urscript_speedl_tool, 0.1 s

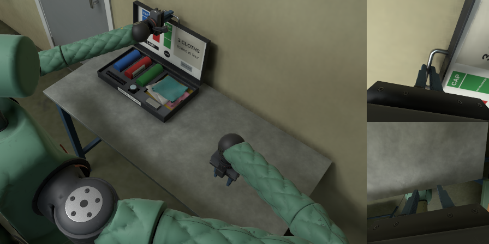R 182 1117 606, -1 100 0, 77 1 -64, 46. L -28 976 1395, 63 8 77, -5 100 -6, 10. Base. Camera 1317, 3 79 61, 100 -3 0

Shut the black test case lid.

speedl(in_tool([0.000, 0.000, 0.000, 0.00, 0.00, 0.00]), a=5) # right
rq_move(149) # right
speedl(in_tool([0.001, 0.000, -0.124, 0.11, 0.02, 0.00]), a=5) # left
rq_move(239) # left
set_base([0.000, 0.000, 0.00])
